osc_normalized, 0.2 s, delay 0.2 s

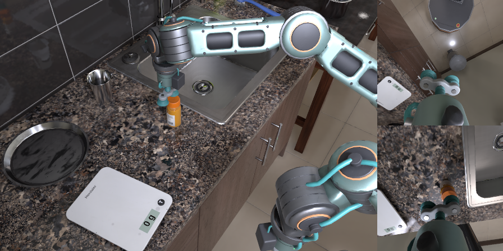R 629 -498 1036, 0 0 -100, -67 -74 0, 40. L 488 -11 1099, 0 0 -100, 0 100 0, 40. Camera 682 198 1699, -10 -66 -75, -99 15 0

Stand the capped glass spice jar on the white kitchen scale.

[0.000, -0.003, 0.005, 0.000, 0.000, 0.000, -1.00, 0.000, 0.000, 0.000, 0.000, 0.000, 0.000, -1.00]
